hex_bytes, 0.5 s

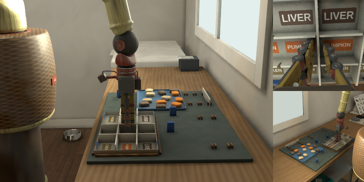R -38 443 1117, 0 100 1, -1 1 -100, 20. Camera 487, -1 28 96, 100 2 0

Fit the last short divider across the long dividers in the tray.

8737945DF7EA8056E8D93
